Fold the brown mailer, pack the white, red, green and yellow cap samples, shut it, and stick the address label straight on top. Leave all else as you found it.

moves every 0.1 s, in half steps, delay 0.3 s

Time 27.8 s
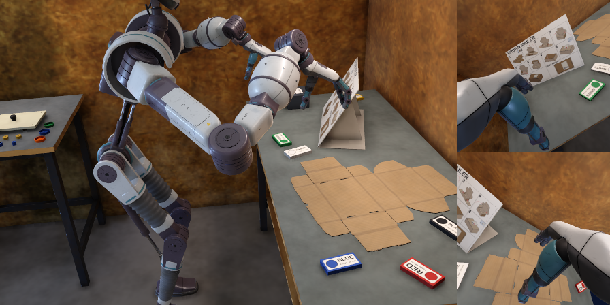C529 R572665634501600500600499501119t521486652i530630654m506630655e490658543 L525682766499600500400499500119t521513652i530370654m506370654e425659849

hold
R500490500e497480495 L500490500
R500468500499500498500e493446488 L500472500499500498500e496470502
R499444498500500496500e488414486 L503450501500500496500e495446503
R497436499e485408488 L500440500e496438502
R497440499e483412493 L498440501e499444498
R500454500e480424497 L497454499e495454496
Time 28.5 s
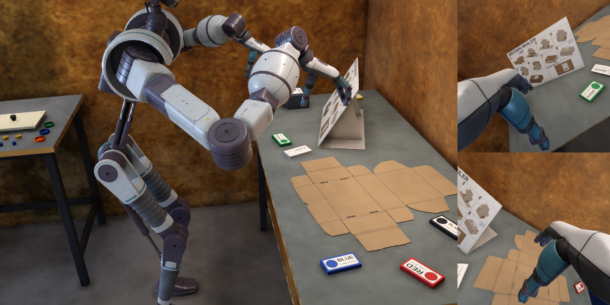C529 R572660634502600500600498501119t521486652i530630654m506630655e490653542 L525678766500600500400500500119t521513652i530370654m506370654e425657849

R502478499501500502500e474436498 L500476500499500503500e492466493
R502506499500500504500e479460500 L500500500500500504500e494480492
R502516499e488484499 L500510500
hold
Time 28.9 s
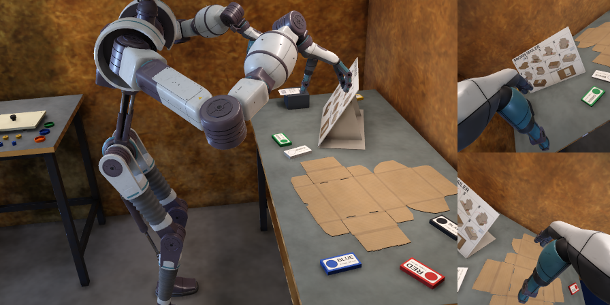C529 R572649634502600500600498501119t521486652i530630654m506630655e487636541 L525667766501600500400501500119t521513652i530370654m506370654e425645850

hold
R500492500
hold
hold
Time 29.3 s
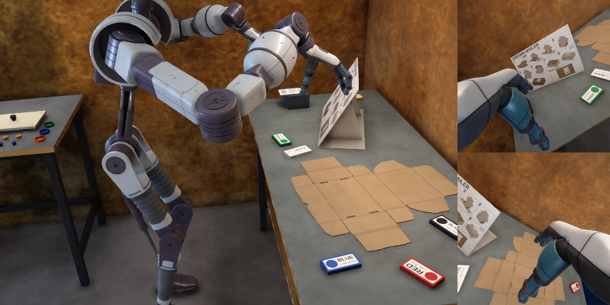C529 R572651634500600500600500501119t521486652i530630654m506630655e484631541 L525669766499600500400499500119t521513652i530370654m506370654e423643848

B499497500
B499494500
B498490500
B497486500
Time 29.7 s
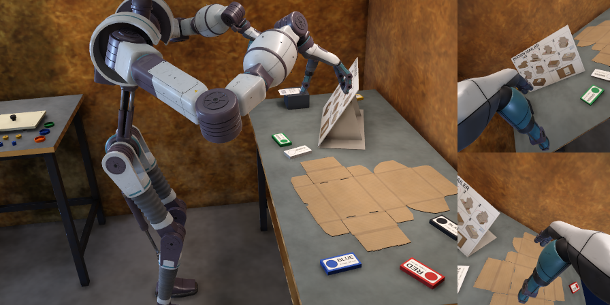C529 R572651634500600500600500501119t521486652i530630654m506630655e484631541 L525668766499600500400499500119t521513652i530370654m506370654e424643849

B496482500
B496479500
B495477500
B494474499
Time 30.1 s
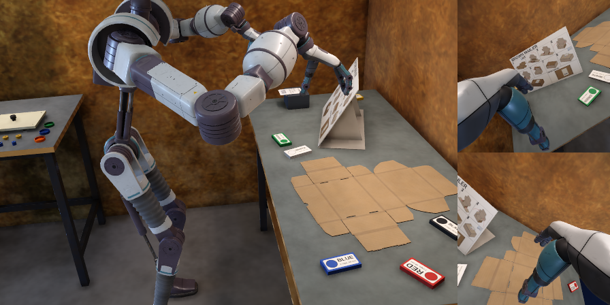C529 R571651629500600500600500501119t521486652i530630654m506630655e484631537 L524668762499600500400499500119t521513652i530370654m506370654e423643845

B493471499
B493468499
B493465500
B493463500
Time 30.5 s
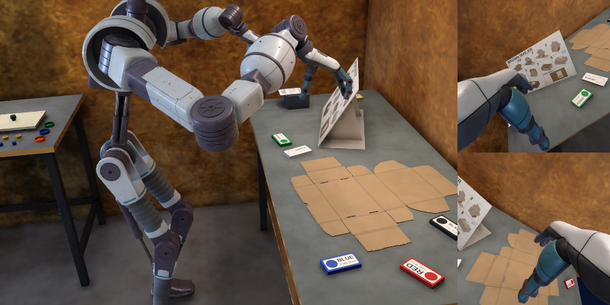C529 R569651620500600500600500501119t521486652i530630654m506630655e482631528 L522668752499600500400499500119t521513652i530370654m506370654e421643836

B492462500
B491461500
B491459500
B491458499
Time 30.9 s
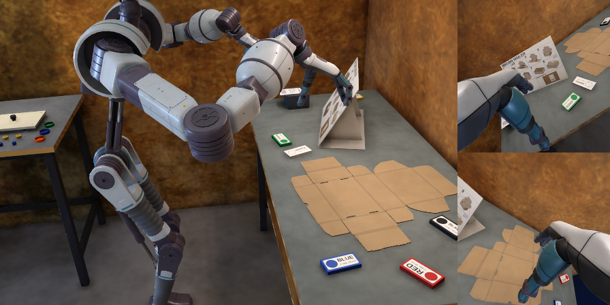C529 R566651605500600500600500501119t521486652i530630654m506630655e479631514 L519668738499600500400499500119t521513652i530370654m506370654e418643822

B491457499
B491457499
B491457500
B491458500
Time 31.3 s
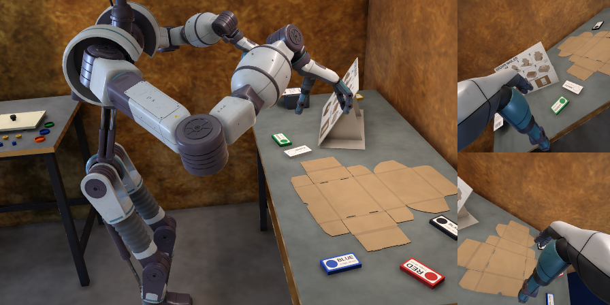C529 R562651589500600500600500500119t521486652i530630654m506630655e475631498 L516668721499600500400499500119t521513652i530370654m506370654e415643806

B491458500
B491459500
B491461499
B492462499
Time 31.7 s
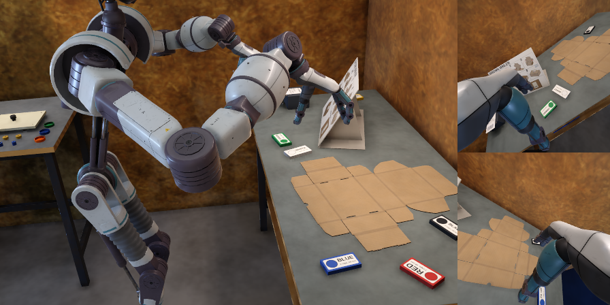C529 R559651571500600500600500500119t521486652i530630654m506630655e471631481 L512668704499600501400499500119t521513652i530370654m506370654e412643789

B493464499
B493466500
B493469500
B494472500
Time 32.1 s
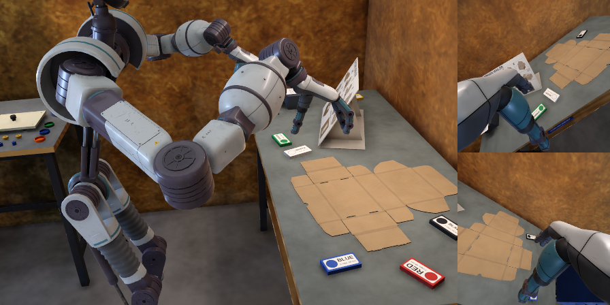C529 R555651555500600500600500500119t521486652i530630654m506630655e468631465 L509668688499600501400499500119t521513652i530370654m506370654e409643773

B495474500
B495477500
B495480500
B496484500
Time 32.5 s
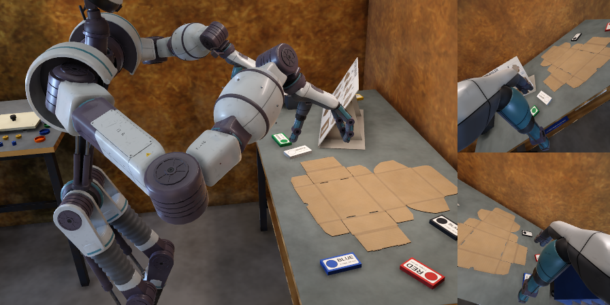C529 R552651543500600500600500500119t521486652i530630654m506630655e465631452 L506668675499600501400499500119t521513652i530370654m506370654e406643760

B498488500
B499491500
hold
B499498500
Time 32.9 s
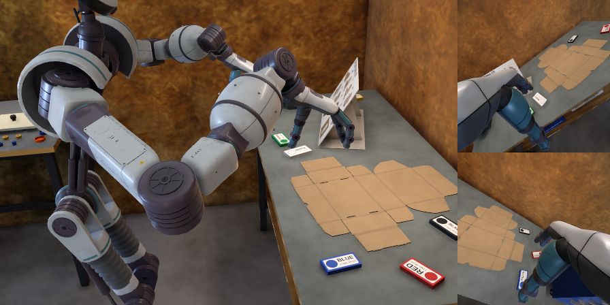C529 R551651535500600500600500500119t521486652i530630654m506630655e463631444 L505668668499600501400499500119t521513652i530370654m506370654e404643752

hold
hold
hold
hold
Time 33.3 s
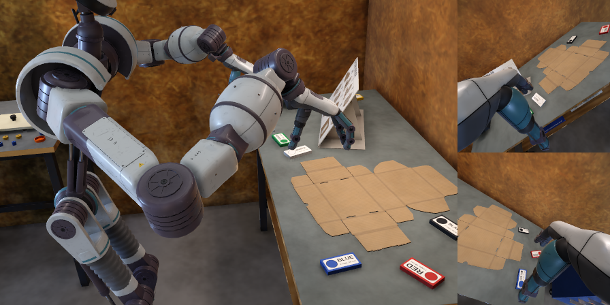C529 R551651534500600500600500500119t521486652i530630654m506630655e463631441 L505668666499600501400499500119t521513652i530370654m506370654e404643750

hold
hold
R499500503
R497504508504500503500
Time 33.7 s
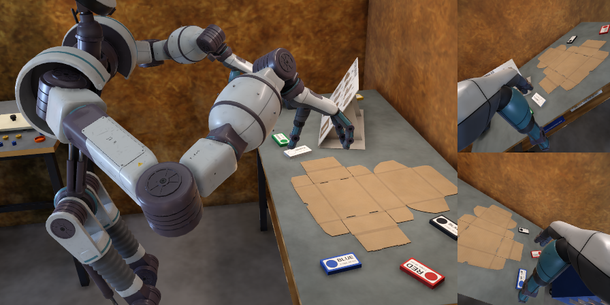C529 R550651534500600500600500500119t521486652i530630654m506630655e463631441 L504668666499600500400499500119t521513652i530370654m506370654e404643750

R496508514509498504500
R494512519513498507500e496504497
R491514525515498508500e496502497
R488516533521500509500e496504497
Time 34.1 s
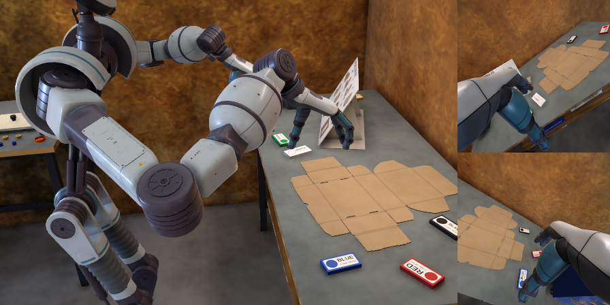C529 R550651535499600501600501500119t521486652i530630654m506630655e463631441 L504668666499600501400499500119t521513652i530370654m506370654e404643750

R486520537525500514500e495510498
R484520542529500516500e495512498
R481516549534500518500e495512498
R479516554538502521500e493516499
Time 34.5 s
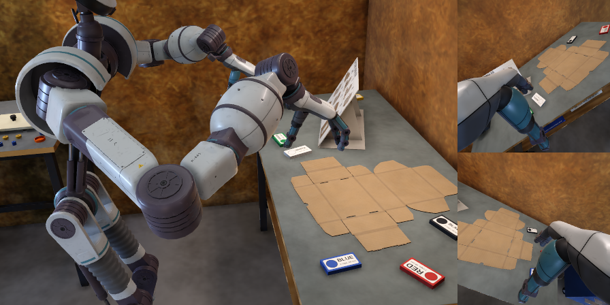C529 R548654541494599513600506502119t521486652i530630654m506630655e462632441 L504668666499600501400499500119t521513652i530370654m506370654e404643750

R476512558542502523500e492516497
R477502560544504524500e490516498
R475500560549508528500e489518497
R478492561554510533500e489520497
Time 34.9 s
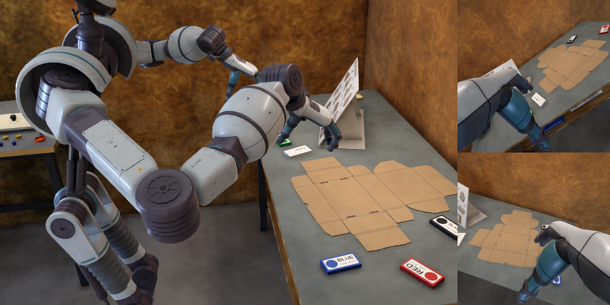C529 R544657552481592536598519504119t521486652i530630654m506630655e461634441 L504668666499600500400499500119t521513652i530370654m506370654e404643750

R482484559555514536500e489520497
R486474555557516540500e487522498
R492466549558520542500e486522499
R504460541562522544500e485524497
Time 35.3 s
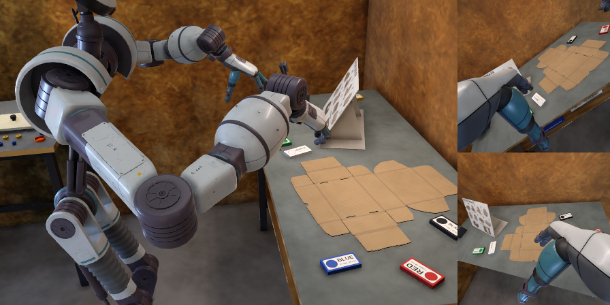C529 R539656566468569564593535509119t521486652i530630654m506630655e460637441 L504668666499600500400499500119t521513652i530370654m506370654e404643750

R514456531565526550500e485526497
R528450519565530554500e485526497
R543448509564532557500e487524500
R560450498566534560500e489524501
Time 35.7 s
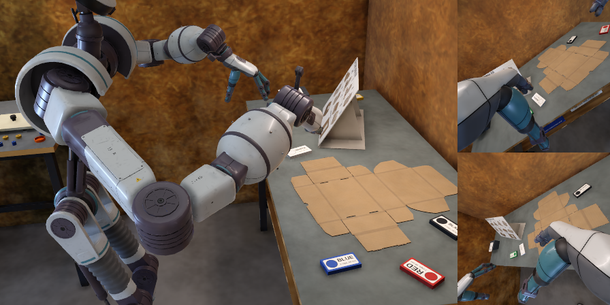C529 R538647576464528589581556516119t521486652i530630654m506630655e458641441 L504668666499600500400499500119t521513652i530370654m506370654e404643750

R576458485567536567500e491526505
R592464474568540573500e496528509
R607470464570540576500e501528515
R619488455570540581500e509528520
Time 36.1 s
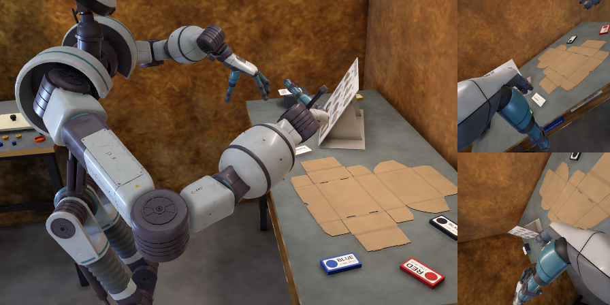C529 R548634578483475595560574530119t521486652i530630654m506630655e456646441 L504668666499600500400499500119t521513652i530370654m506370654e404643750

R628506451572538584500e514528527
R630520450574538588500
R630540450575536591500
R625558450576536593500
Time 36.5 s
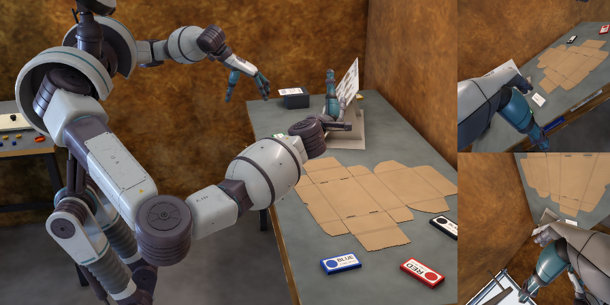C529 R571627569531437572529578556119t521486652i530630654m506630654e456651444 L504668666499600501400499500119t521513652i530370654m506370654e404643750

R621576450579536594500
R612588450581538593500
R604602452580540591500
R592608451579544589500
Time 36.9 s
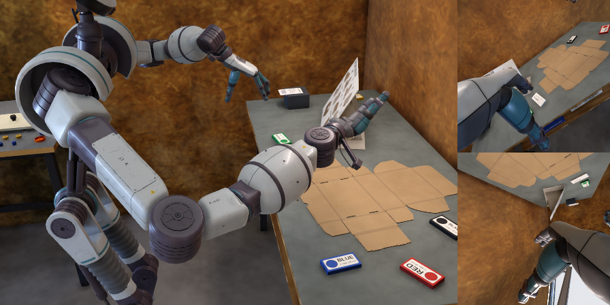C529 R599636557581447525505549587119t521486652i530630654m506630654e461656451 L504668666499600501400499500119t521513652i530370654m506370654e404643750

R579608454577548586500
R562604458572550582500
R545594465565550576500
R530584471559550568500e538500555
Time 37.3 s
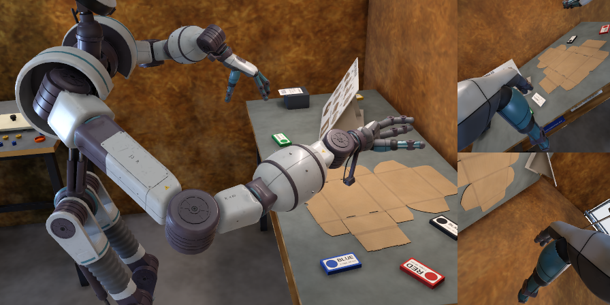C529 R620658544599502484516500599119t521486652i530630654m506630654e469659461 L504668666499600501400499500119t521513652i530370654m506370654e404643750

R518574479552548563500e537496553
R506566486546546557500e534494552
R497554495540542554500e532490548
R491546500536540551500e530488548
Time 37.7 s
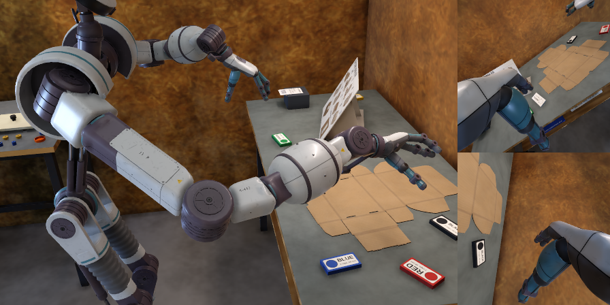C529 R628679537575558468553475581119t521486652i530630654m506630654e476660472 L504668666499600501400499500119t521513652i530370654m506370654e404643750

R485542506531536547500e529488546
R480534509528534544500e524488542
R477526512523530540500e522486538
R476524515521526536500
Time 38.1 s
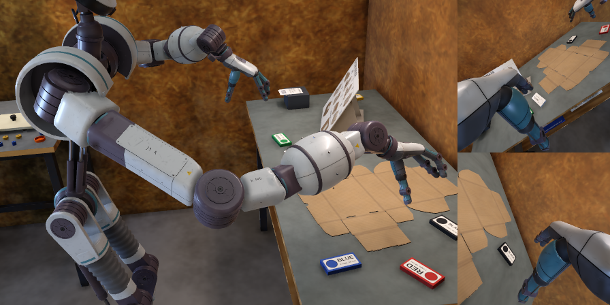C529 R625693536539588473581481555119t521486652i530630654m506630654e483659482 L504668666499600501400499500119t521513652i530370654m506370654e404643750

R477518517518524534500
R479512516516520530500
R479510516511518526500
R480508513509514522500
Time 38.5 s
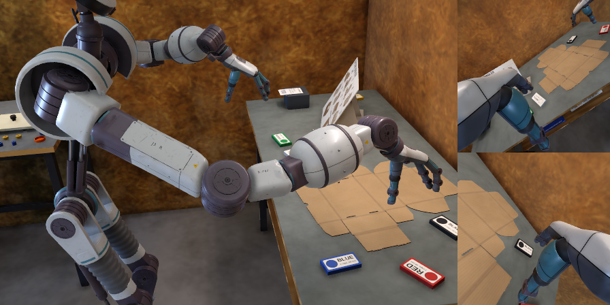C529 R620698539510598485593497536119t521486652i530630654m506630654e487657489 L504668666499600501400499500119t521513652i530370654m506370654e404643750

R482504514508512519500
R487504509507508512500
R492502506505506509500
R495502503
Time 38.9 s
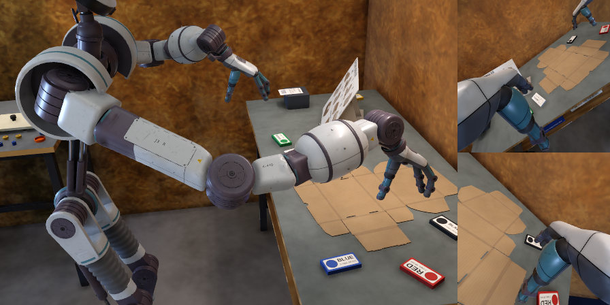C529 R615701543491599493596511525119t521486652i530630654m506630654e490655495 L504668666499600501400499500119t521513652i530370654m506370654e404643750

hold
hold
hold
R501528502501500502500t500503501i500497501m500496500 L526514498500498500500t500497501i500503501m500503500
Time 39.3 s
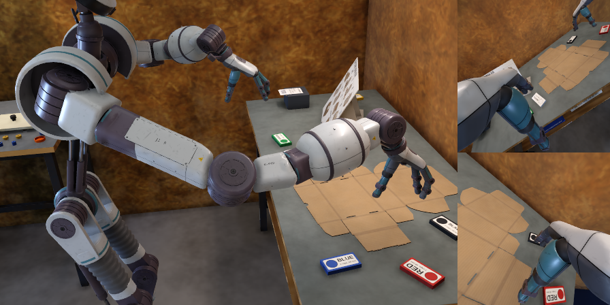C529 R613701544485599497596515522119t521486652i530630654m506630654e491655497 L504668666499600501400499500119t521513652i530370654m506370654e404643750

R502558504t500506501i500493501m500493500 L555528493499496503500t500494501i500507501m500507500
R502586504t500510501i500490501m500490500 L584546487498494505500t500490501i500510501m500510500
R505584502t500511501i500490500m500489500e495522512 L599552486500492504500t500489501i500510500m500511500
R504576500t500511500i500491500m500489500 L603556486500492504500t500489500i500509500m500511500
R497572499t500511500i500490500m500489500 L603554484500492504500t500489500i500510500m500511500
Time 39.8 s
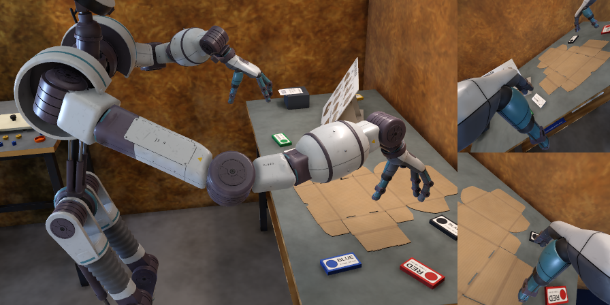C529 R612706544484599497596516522117t522489653i530626655m506627654e491656498 L509671666499600500400499499117t522511653i530374655m506373654e408649747

R496562500t500510500i500489500m500489500 L602554487500492504500t500490500i500511500m500511500
R497550499t500506500i500496500m500495500 L603554486499492503500t500490500i500510500m500511500
R502528499t500508500i500497500m500497500 L604556488501492502500t499500500i500499500m500501500
Rt500499500m500499500 L603558486501492502500t500492500i500504500m500502500
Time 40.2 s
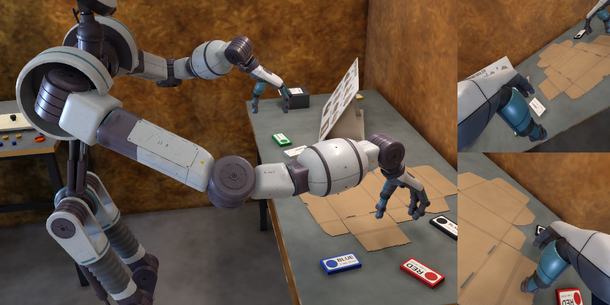C529 R613722544484599497596516522090t522503653i530613655m506613654e490660501 L529681663494600499400494494090t522497653i530387655m506387654e425664735

Rt500501500i500496500m500496500 L603558486501492502500t500501500i500501500m500502500
Ri500501500m500499500 L603556486499492503500t500497500i500503500m500505500
Rt500514500i500493500m500496500 L603556486499492503500t500498500i500504500m500504500
Rt499500500i500499500m500499500 L604556488501490502500t501488499i500508499
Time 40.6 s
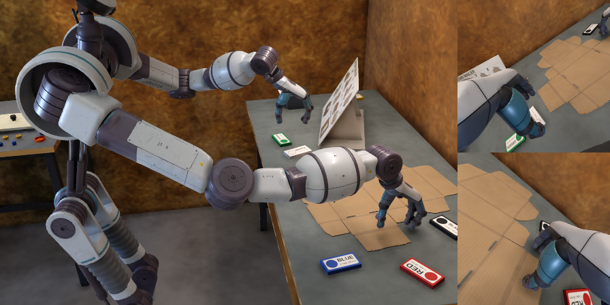C529 R613729544484599497596516522076t522511653i530607655m506607654e489663503 L549692660490600498401490489077t521490654i530393655m506394654e440672722

Rt500499500i500501500 L602558487501492502500t500501500i500500499
Rt500496500i500501500 L598560489501492502500t500500499i500499500
R500500500 L581562491501494502500t499503500i500498500e552500443
L562564492500494500500e536502456
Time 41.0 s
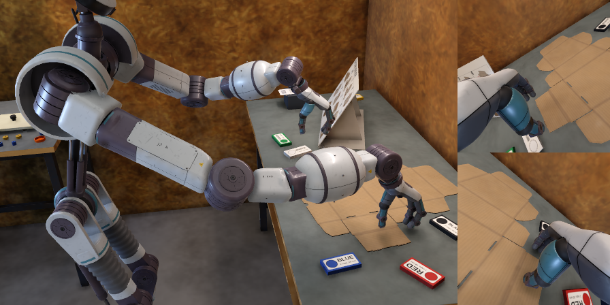C529 R613729544485599497596516522066t522517654i530602655m506604655e489663503 L570703656487599497402486483065t522485653i530400655m506399655e454676708

L538566498i500501500
L520568499
L506562503
L500552500
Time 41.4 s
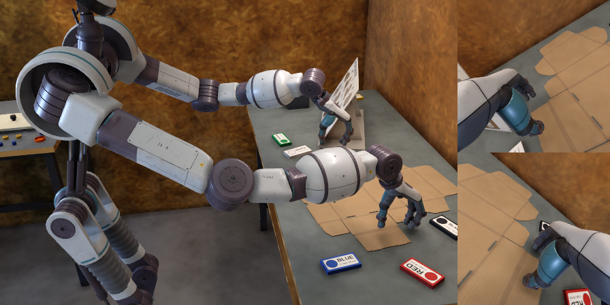C529 R613729544484599497596516522071t521513654i530604655m506604654e489663503 L586715654484599497404483479065t521485653i530399654m506399655e465676696

L498532501
hold
hold
hold
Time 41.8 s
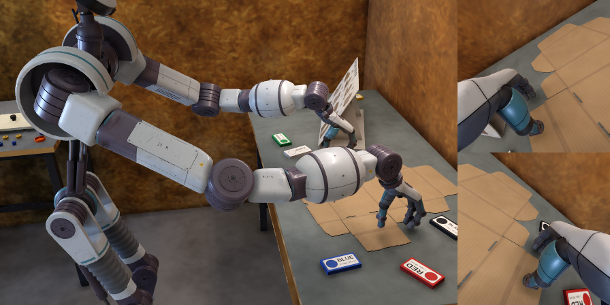C529 R613729544485599497596516522071t521513654i530604655m506604655e489663503 L589727654484599496404484478065t521484653i530399654m506399655e465679692

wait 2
L500502500
R497506504 L500508496
R496512509 L500514491
R496518509 L498516492
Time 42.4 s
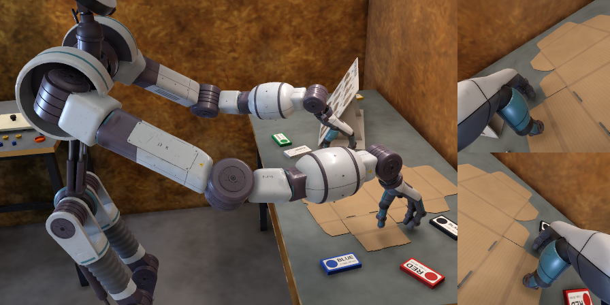C529 R613729544484599497596516522071t521513654i530604655m506604654e489663503 L589729654485599497404485478065t521484653i530399654m506399655e464680692

R497516504 L499516498
R500512500 L500512500
R500510500 L500510500
L500506500
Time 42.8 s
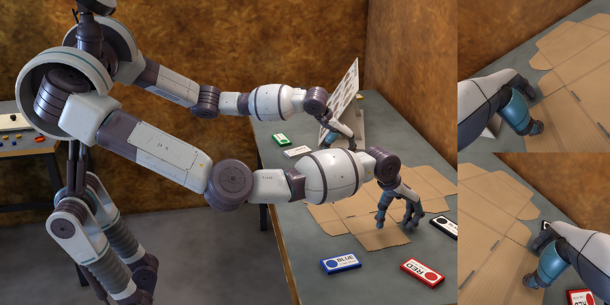C529 R612731546484599497596516522071t521513654i530604655m506604654e488664504 L589731652485599496404485478065t521484653i530399654m506399655e464680691

L500506500
L502506499
L502504499
hold
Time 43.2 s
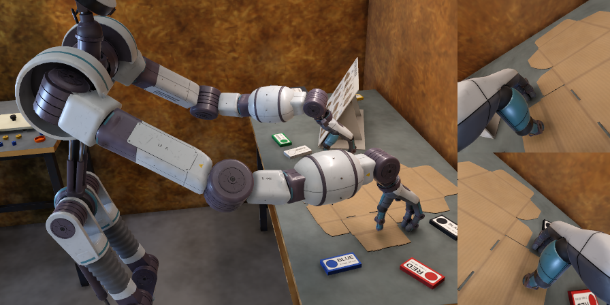C529 R612732546485599497596515522070t521513654i529603655m506604654e488664504 L589733653485599496404485478065t521484653i530399654m506399655e464681691

Ri501501500
hold
hold
R489504506i501502500 L495502491
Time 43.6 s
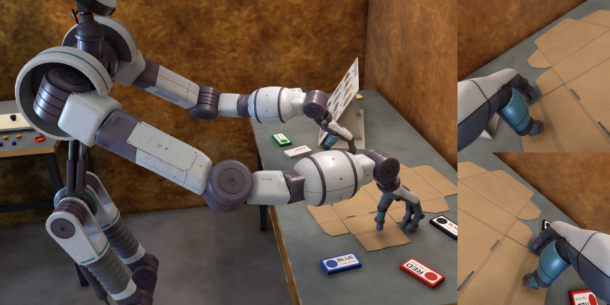C529 R612732546485599497596515522070t521513654i530603655m506604655e488665504 L589734653485599496404485478065t521484653i530399654m506399655e464681690

R472504515 L485502476
R452504516499502503500 L474504468501502502500
R438504508499506503500 L466504478501506502500
R430504496499508503500i500498500m500499500 L460504489501508502500
R428506493499508503500 L460504496499508503500
R428506493499508503500i499498500 L460506496499508503500m500501500
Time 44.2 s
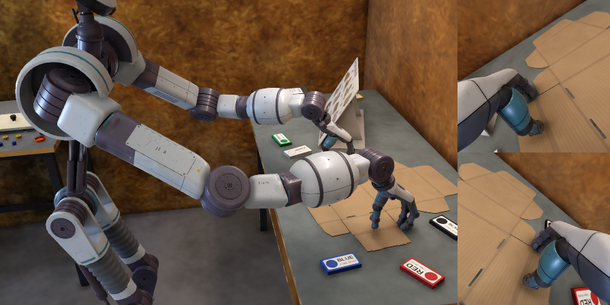C529 R608732548485599497597515522071t521513654i530605655m506604654e485668500 L586734649485599497404485478065t521484653i530399654m506399655e462683690

R429506494500508504500i499498500 L460504496499508503500
R428506493500508504500 L461504498499510503500i501502501
R430506492500508504500i500498500 L461506498499510503500
R430506492500508504500 L460506496499508503500
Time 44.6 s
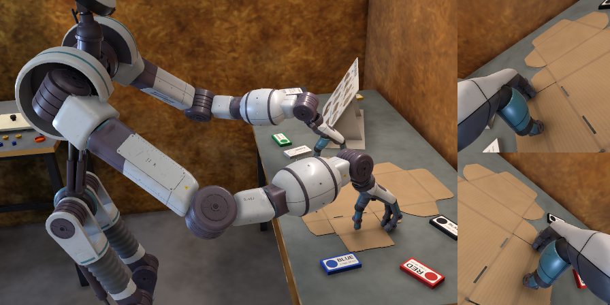C529 R595732547486599498598514516071t521513654i530604654m506604655e476675489 L578733648485599498402485484066t521484653i530398654m506398655e457685695

R428506493500508504500 L457506496499508503500i500502500
R428506493497508504500 L457506496499508503500
R429506494497508504500 L455506497499508503500
R429506494500506504500i501498500 L455504497500508504500
